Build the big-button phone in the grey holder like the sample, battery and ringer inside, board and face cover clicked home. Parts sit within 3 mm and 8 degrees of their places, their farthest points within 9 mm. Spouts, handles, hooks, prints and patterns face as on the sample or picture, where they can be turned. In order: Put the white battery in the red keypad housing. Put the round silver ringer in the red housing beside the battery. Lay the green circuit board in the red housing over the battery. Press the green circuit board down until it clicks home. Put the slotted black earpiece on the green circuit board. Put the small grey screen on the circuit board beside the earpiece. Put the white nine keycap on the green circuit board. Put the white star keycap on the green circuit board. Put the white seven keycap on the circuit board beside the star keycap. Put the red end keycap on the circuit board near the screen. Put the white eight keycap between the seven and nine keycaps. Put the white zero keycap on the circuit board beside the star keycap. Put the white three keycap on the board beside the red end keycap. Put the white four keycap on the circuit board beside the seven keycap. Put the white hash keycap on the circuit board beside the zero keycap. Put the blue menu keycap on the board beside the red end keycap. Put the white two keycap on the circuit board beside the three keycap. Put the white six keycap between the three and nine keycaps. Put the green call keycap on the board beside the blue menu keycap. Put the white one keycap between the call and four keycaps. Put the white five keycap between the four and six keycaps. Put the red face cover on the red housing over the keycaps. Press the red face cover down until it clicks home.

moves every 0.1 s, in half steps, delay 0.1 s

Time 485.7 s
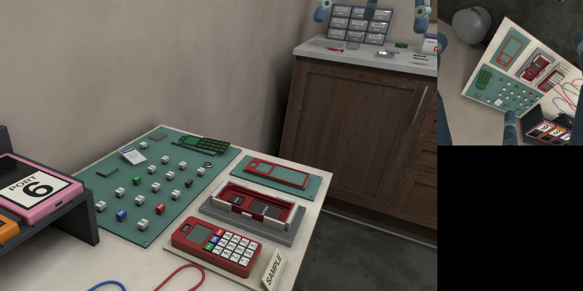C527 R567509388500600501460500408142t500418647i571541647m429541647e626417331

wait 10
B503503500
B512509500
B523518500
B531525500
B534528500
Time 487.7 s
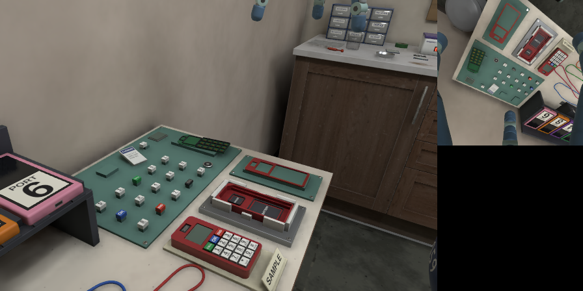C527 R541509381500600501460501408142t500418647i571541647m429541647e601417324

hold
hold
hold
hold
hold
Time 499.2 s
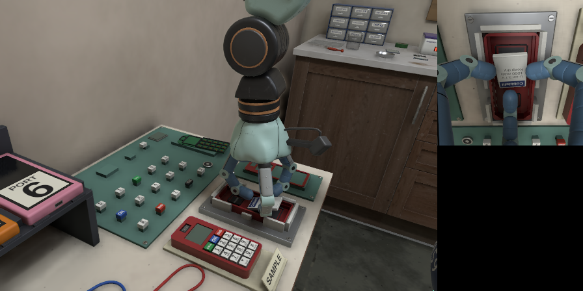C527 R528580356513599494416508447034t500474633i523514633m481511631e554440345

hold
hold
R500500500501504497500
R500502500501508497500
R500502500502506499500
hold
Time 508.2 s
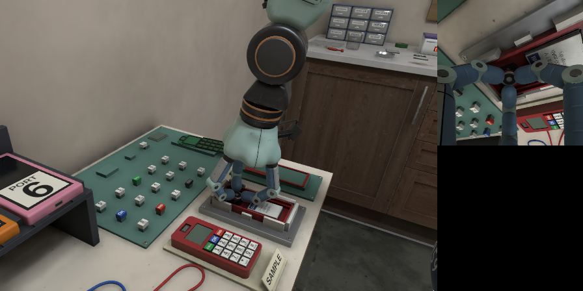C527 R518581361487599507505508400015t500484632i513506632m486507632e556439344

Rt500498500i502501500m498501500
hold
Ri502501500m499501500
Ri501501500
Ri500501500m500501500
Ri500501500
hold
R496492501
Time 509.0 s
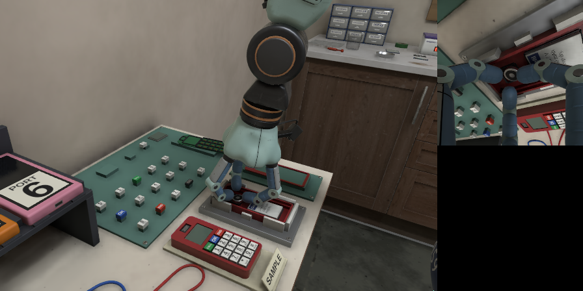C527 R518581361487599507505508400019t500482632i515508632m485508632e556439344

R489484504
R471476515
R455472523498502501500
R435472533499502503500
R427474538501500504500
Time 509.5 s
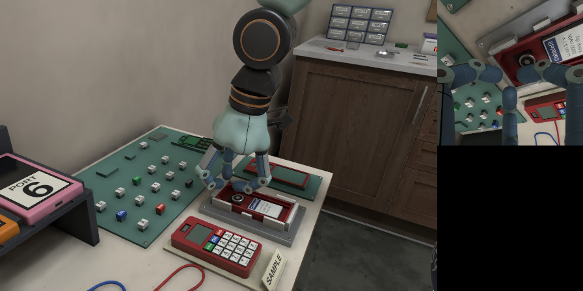C527 R512576364487599507505507400020t500482632i515508632m485508632e557437344

R428478536
R440482529501500504500
R457486523
R475492514
R489496506
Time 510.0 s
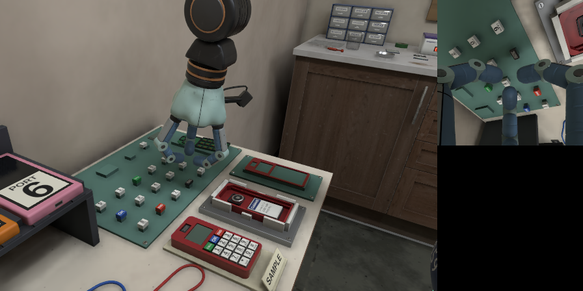C527 R496571372484598507505508400020t500482632i515508632m485508632e554441346

R496498501
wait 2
Rt500500501i501501501m500501501
Rt500488507i510506508m490506508
Rt500458513i536521515m464521515
Rt500433505i564537505m436537505
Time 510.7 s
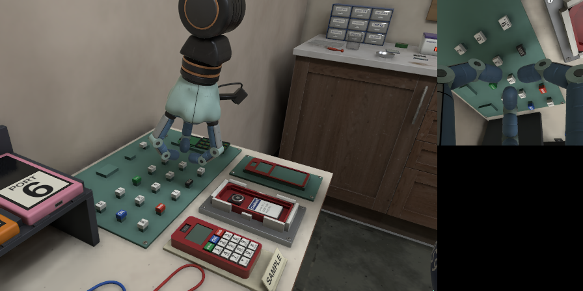C527 R494570373484598507505508400032t500476637i520511637m480512637e554441346

Rt500424487i568540488m432540488
Rt500448482i548528481m452528481
Rm476514485
Rt500492494m491505493
hold
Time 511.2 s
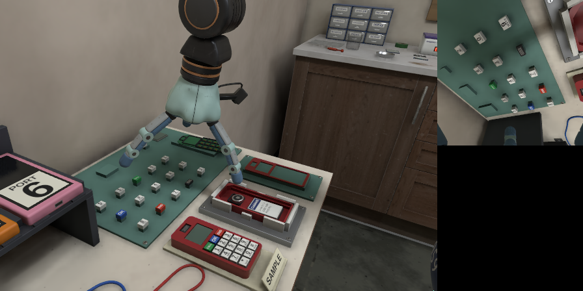C527 R494570373484598507505508400142t500393629i592553631m407554631e554441346

R500502500i502501498
R500508500
R500516500
R500528500
R500534500
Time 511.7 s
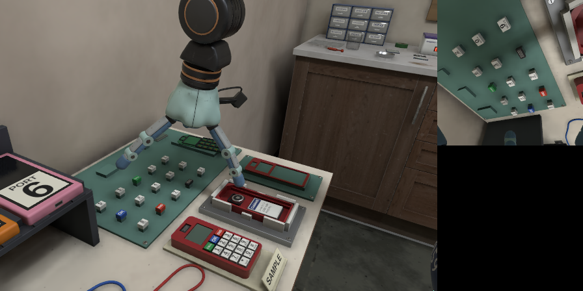C527 R494572373484598508505508400142t500391627i594554630m404555629e553442346

R500530500
R500520500
hold
R500502500
hold
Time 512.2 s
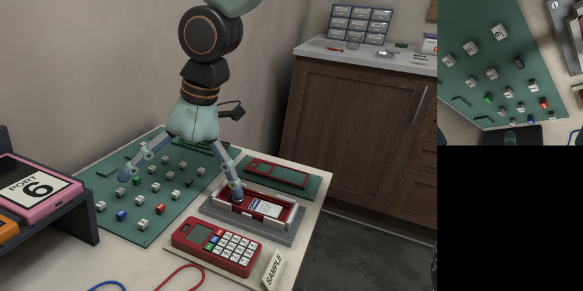C527 R494578373484598507505508400142t500391627i594554630m404555629e550445348

Ri503502498
hold
Ri502501498
Ri499499501
R500502500
hold
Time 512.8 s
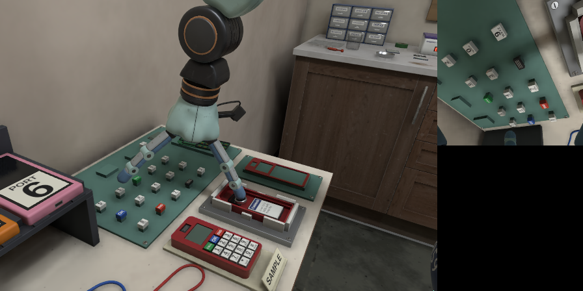C527 R494578373484598507505508400142t500391627i597556628m404555629e549446348

hold
Ri499500501
R498502501
Ri498499501
R496502501
R496500501
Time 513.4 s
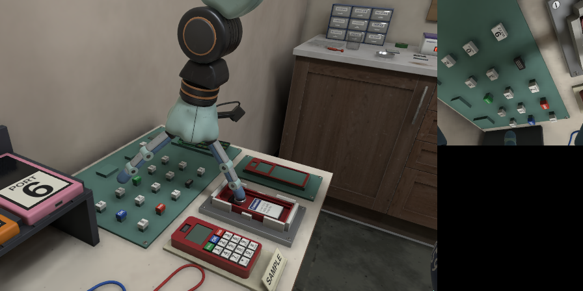C527 R494578373484598507505508400142t500391627i597556628m404555629e549446348

R497500503
R499502503
hold
Ri502501498
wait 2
R500494500i503501498
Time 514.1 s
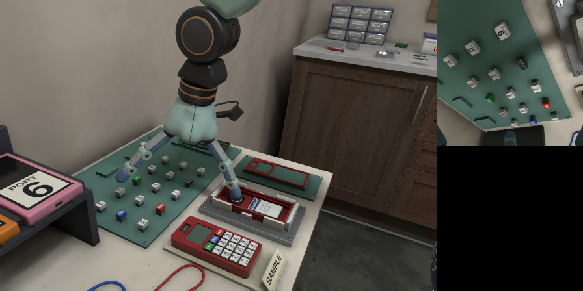C527 R493578373484598507504508400142t500391627i594554630m404555629e549446348

R500486500
R500476500
R500466500i499500500
R500468500i499500501
R500476500
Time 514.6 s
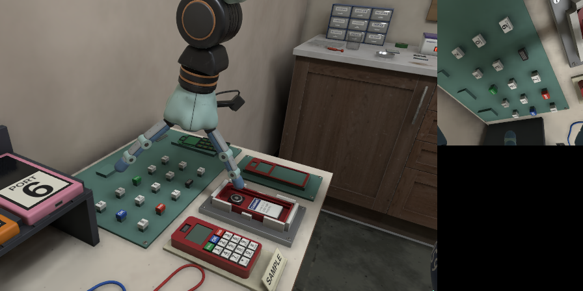C527 R493573373484598508504508400142t500391627i596555628m404555629e552443347

hold
R498496501
hold
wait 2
Rt500503503i496498503m503498503
Rt500512511i489493510m511493510
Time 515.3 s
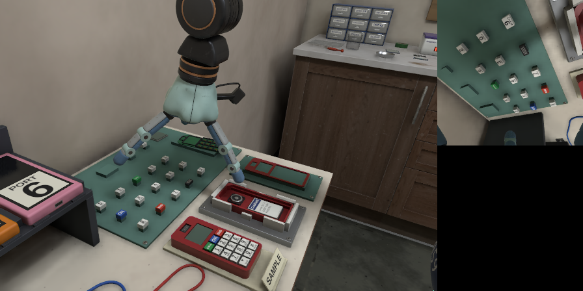C527 R493570373484598508505508400142t500391627i596555629m404555629e553442346

Rt500521516i481489515m519489515
Rt500523516i479488515m521488515
Ri484491510m516491510
hold
hold
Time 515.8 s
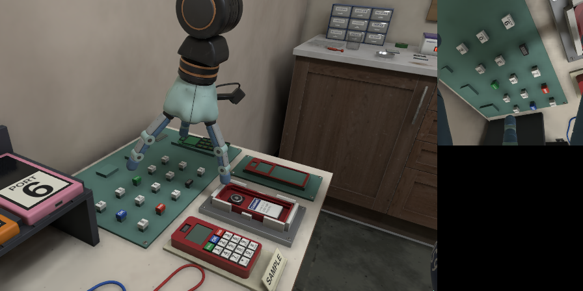C527 R493570373484598507505508400142t500415645i575543645m425543645e553442346

hold
R507500497t500506500i494497500m506497500
R514502492t500512500i489494500m511494500
R525504486499500498500m510494500
R536506482498500494500t500509499i491495499m509494499
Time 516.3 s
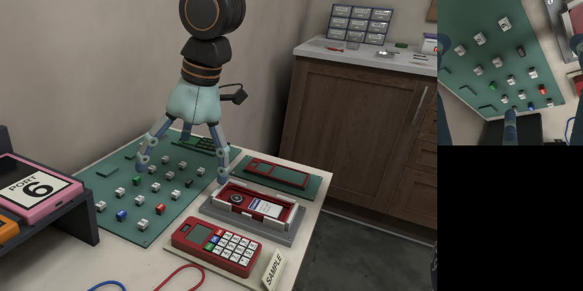C527 R495571373484598507504508400136t500424647i565538647m435538647e554441346

R548506475496500491500t500506500i491494500m509494500
R557508470496500489500t500506500i490494500m510494500
R563510468495500487500t500506500i490494500m511494500
R561512468493500488500t500507500i496498500m504498500
R552514474494500489500t500507500i496498500m504498500
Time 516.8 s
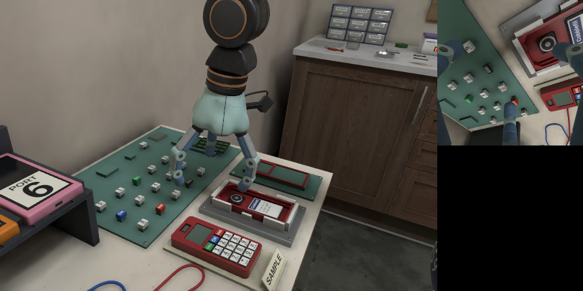C527 R508573366492600504505505400104t500436647i551529647m450529647e557438344

R542514480496500491500t500508500i497498500m502499500
R525514486497500493500t500498500i496498500m504498500
R512512493t500502500i491495500m510495500
Rt500503500i499500500m501500500
Rt500501500i501500500m499500500
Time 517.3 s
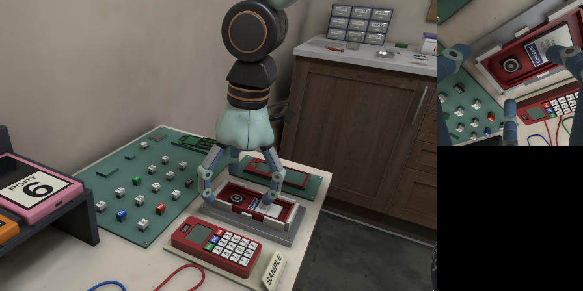C527 R518576361499600501505501400092t500442647i545526647m456526647e557438344

Rt500503500i503502500m496502500
Ri502501500
Rt500505500i495497500m505497500
R497496510499504498500t500511498i490494496m510494496
R496494523499512498500t500511497i490494495m510494495
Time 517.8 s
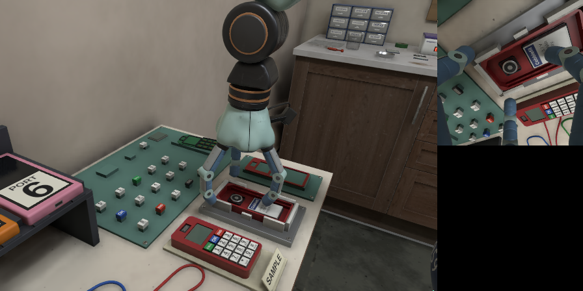C527 R518576361499600501505501400085t500448647i543525647m457525647e557438344

R490494540499534498500t500512494i491495493m507496495
R486496554499556496500t500504499i496498498m504498498
R485498561500566496500t500503502i493496497m507496497
R485498561500568496500t500502496i499500498m502499497
R485500561500568496500t500504497i498499499m502499500
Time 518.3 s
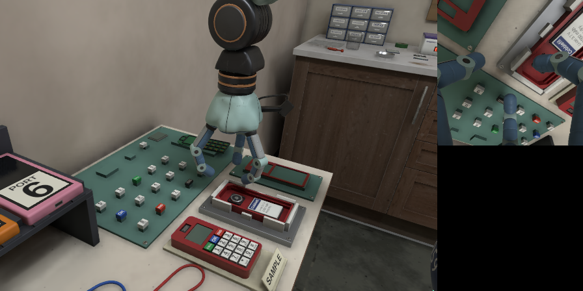C527 R515575374502600500463501407058t500460645i531518640m469518641e556440349

R485500561502568495500t500506496i496498499m504498500
R485500561502568495500t500500498i502501500m498501499
R485500561502568495500t500499500i499499499m501499498
R485500561504568494500t500497500i504502500m497502499
R485500561504570494500t500499499i502501500
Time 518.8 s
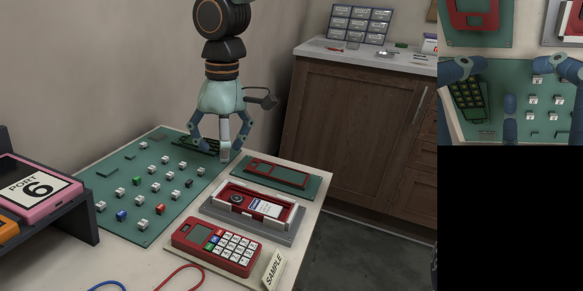C527 R511575392507600498411505454055t500463640i530517639m470517639e553448359

R485502561504568494500
R485502561506568493500t500500499
R486508559506568493500
R487514556507564495500
R490518540505550496500
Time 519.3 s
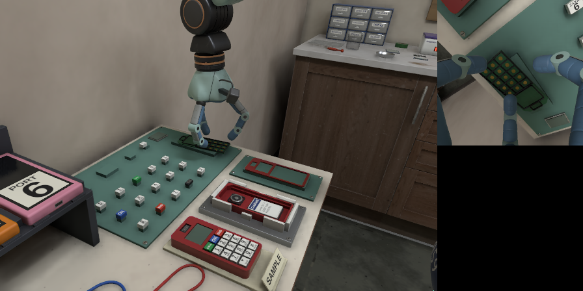C527 R507576407511599497401511510058t500463639i532518639m468519639e550456366

R495518521505534496500
R498512507504518499500
hold
R500500500
hold
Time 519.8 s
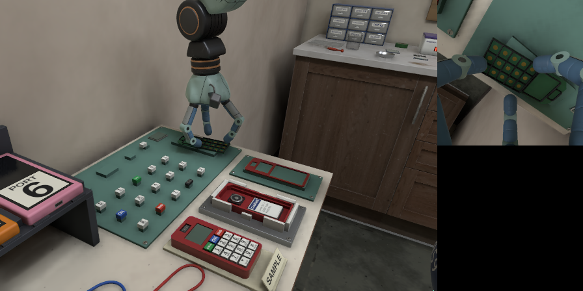C527 R506579411512599497406512532058t500463639i532518639m468519639e549461369

hold
R500506500
R500510500
R498510501
R497508499t500502498i496498494m504498494
R499506498t500505494
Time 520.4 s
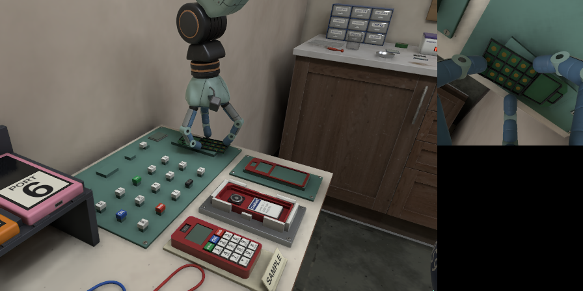C527 R506581411512599497406512532058t500463639i532518639m468518639e548462370

R500504500i496498495m504498495
Ri500501501m500500501
Ri500501502
Rt500501500
Rt500502500
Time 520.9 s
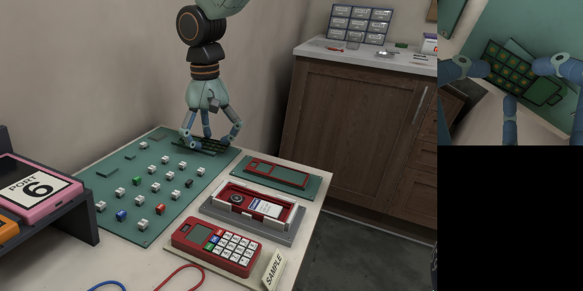C527 R506582411512599497406512532052t500468633i530518636m470517636e548463370

Rt500500502i496497498m504498498
Rt500500501i496497497m504498497
Ri498499500m502499500
Rt500502499i495499499m504499499
hold
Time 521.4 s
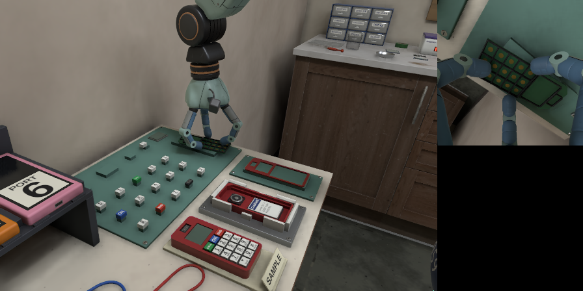C527 R506582411512599497406512532050t500469634i530516635m470516635e548463370

hold
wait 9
R503488497500502500500
R505474490
R516466462500502500500
R527466434500504500500
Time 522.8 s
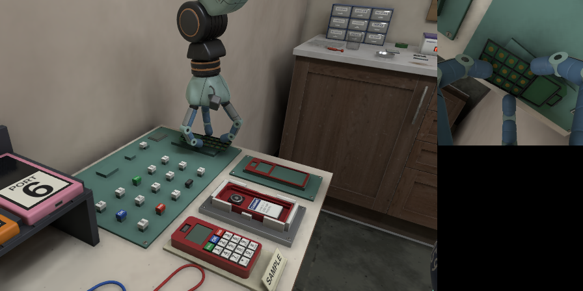C527 R507579410512599497406512533049t500470633i530516636m470516636e549460369

R535478412499506498500
R541492399499508498500
R542498396497508499500
R542500396497506499500
R542500396499506498500
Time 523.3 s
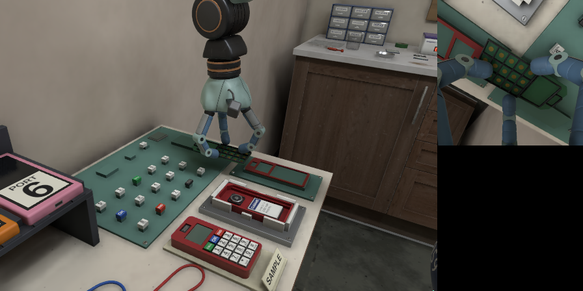C527 R517574384512599496409512538049t500470633i530516636m470516636e555444354

R542500396499508498500
R538500402497506499500
R534504414497506499500
R526508439
R514510465
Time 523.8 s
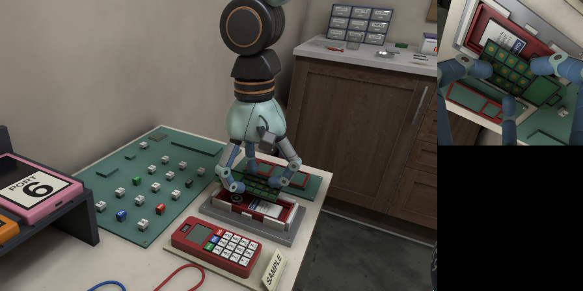C527 R527575360512599495411513543049t500470633i530516636m470516636e558438345

R505506485
R502502495500502500500
hold
hold
hold
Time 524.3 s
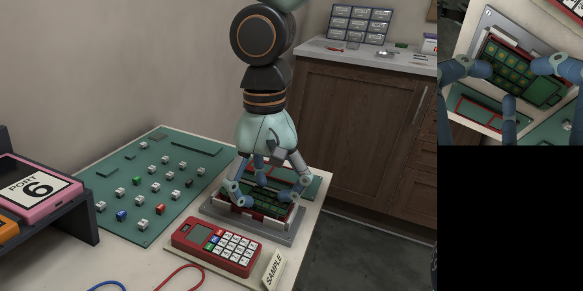C527 R529576355512599495411513545049t500470633i530516636m470516636e558437343

hold
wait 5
R498504501492500497500
R497508499485500493500
R498510501489500493500
R500508500
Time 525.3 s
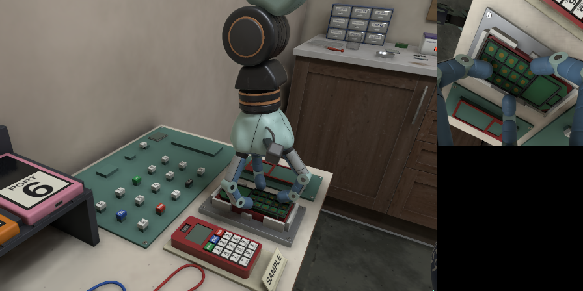C527 R529577355515598488412519543049t500470633i530516636m470516636e556439345

R500504500
R499502503
R498500505
hold
R500502500504500499500
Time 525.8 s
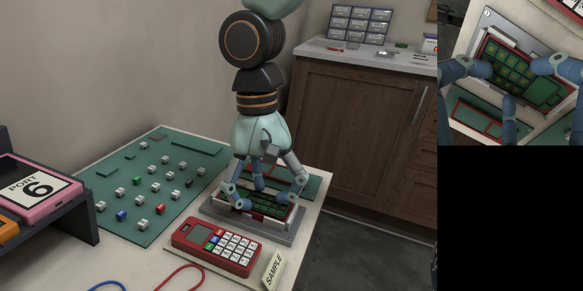C527 R528578356516598488412520543049t500470633i530516636m470516636e555440346

R499502498507500497500
R499504498509500501500
R501502497507500506500
Rt500498503i498500501m503500501
R502496499t500494507i502502504m499502504
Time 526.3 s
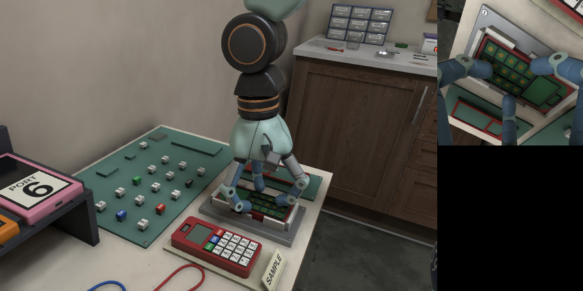C527 R528579355515599493412516544049t500470633i530516636m470516636e555440344

R500494500t500491508i504504506m496504506
R500492500t500494505i505504505
R500486500
R500482500501500502500t500501500i496498493m505498493
R498488501501500504500t500513493i490494491m510494491
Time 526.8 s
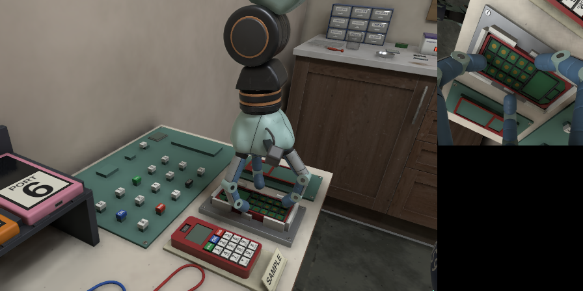C527 R528576355514599493412516545062t500462641i534520642m466519641e556438344

R494500502502500506500t500514491i490494492m509494492
R493506505503500507500t500509493i491495497m508495497
R495506504505500507500i494497499
R496504501505500507500t500499499i495497500m505498500
R494504502503500507500t500501500i496497500m505498500
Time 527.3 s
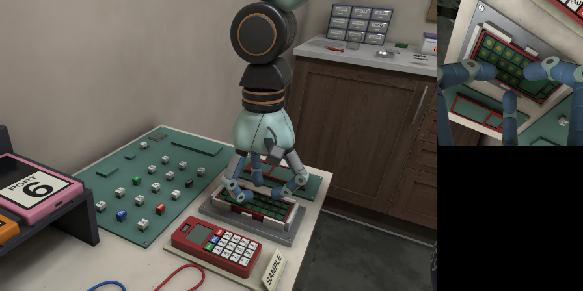C527 R527576356509600496411509545033t500475633i521512633m479512633e558437343

R494506502503500507500t500505500
R495506504503500507500t500505499i498499499m501499499
R494506502504500509500t500505498i497499498m502498498
R494504502503500507500t500500499i498499499m502499499
R496502501503500503500t500501499i496498498m504498498
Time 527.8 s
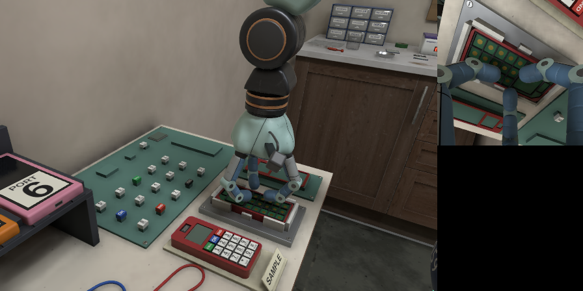C527 R525578357501600499411501545023t500480632i516509632m483510632e558437343

Rt500499500i499500500m501500500
Rt500501501i502501501m499501501
hold
R502504499i502501501m498501501
R502514499
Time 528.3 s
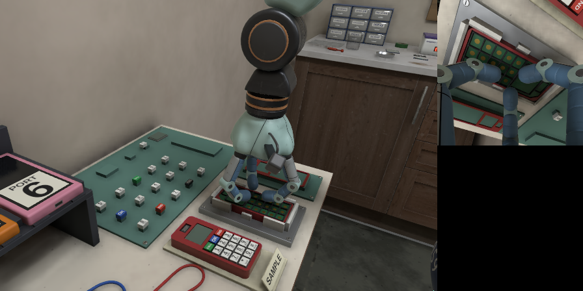C527 R525578357501600500411500545023t500480633i517510632m483510632e558437343

R500524500501500502500
R499524503
R501518502
R500522500
R500524500t500499501
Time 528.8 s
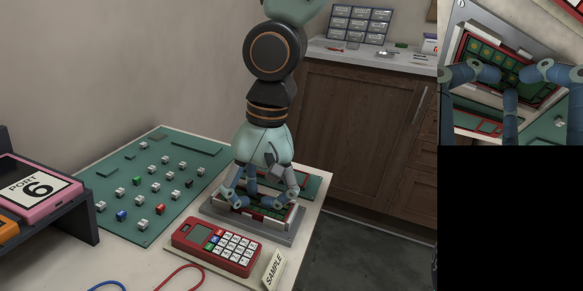C527 R525581357499600501411499545024t500481631i517510631m483510631e556439344

R500526500t500501500i498499500m502498500
R500526500t500502501
R500526500
R500526500
R500526500
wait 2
R498498501t500501502m501499502
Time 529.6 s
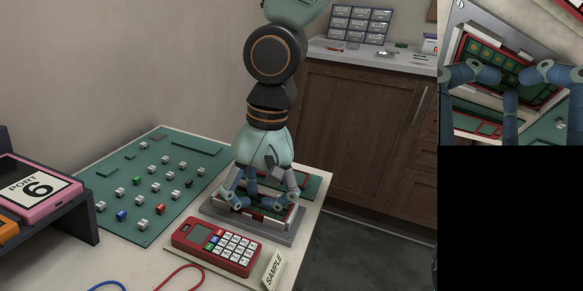C527 R525582357499600501411499545022t500481629i516510629m484510629e555439344

R498496501t500501504i500500504m500499504
R493492505t500498502i502501502m498501502
R486486509t500501500i499499500m501499500
R463484520t500502499i497498499m503498499
R439486532i497498499m503498499
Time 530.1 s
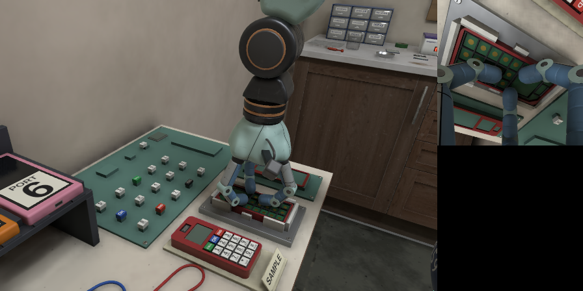C527 R524580358500600501411500545022t500481632i516510632m484509632e556438344

R420494543t500500501i500500501m500500501
R413498546t500502500i499499500m502499500
R416504544500500500500t500499502i501501502m499501502
R431508537t500499501
R452514525500500500500t500499501
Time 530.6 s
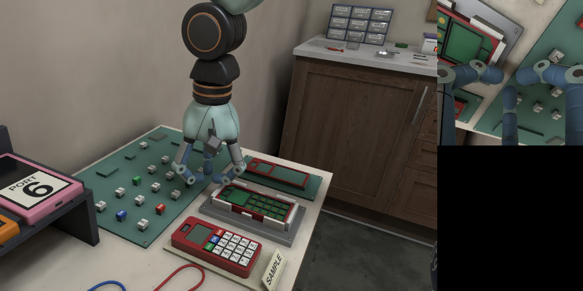C527 R502578370501600500411500545017t500483632i514508632m486508632e548448349

R475516514
R491512505
R498504501
hold
R500500500
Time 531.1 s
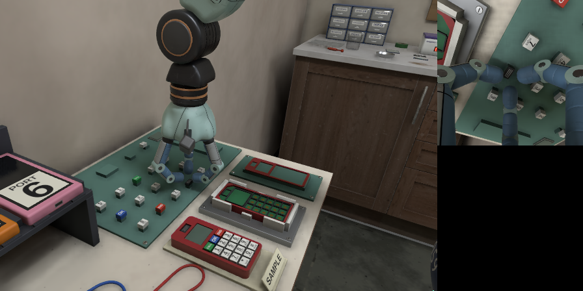C527 R497581373501600500411501545019t500483633i515509633m485509633e545451350

hold
R500506500
R499510498
R499510498501500502500
R500508500
hold
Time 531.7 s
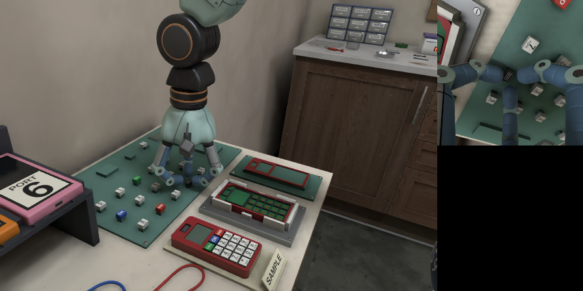C527 R496583372500600500411500545019t500483633i515509633m485509633e545452350

hold
Rt500505500i496497500m504497500
hold
Rt500505500i496497500m505497500
Rt500505500i495497500m505498500
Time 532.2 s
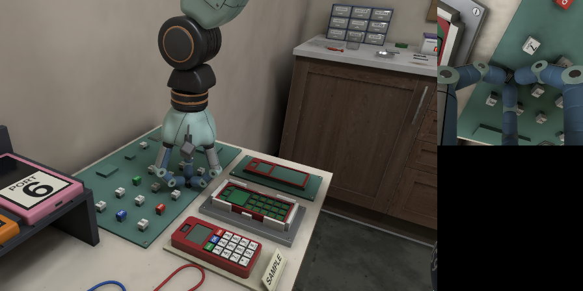C527 R496583372500600501411499545011t500487633i512507633m488506633e545452350

Rt500502500i498499500m503499500
Rt500501498i497498497m503498497
Rt500503496i494496494m506496494
Rt500502497i495497495m504497495
Rt500503498i496498496m504497496
Ri496498497
